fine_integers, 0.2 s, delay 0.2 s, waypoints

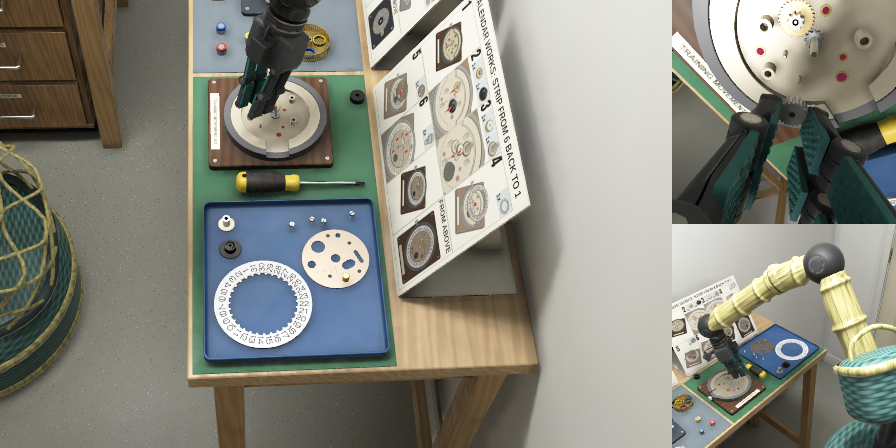R 674 -279 98, -32 -19 -93, 53 -85 0, 18. Camera 477 -1299 1396, 18 50 -85, 97 -23 7
67407,-27898,9849,28739,8182,-5599,1760

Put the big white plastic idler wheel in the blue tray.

65118,-37613,10849,28329,9145,-5522,0
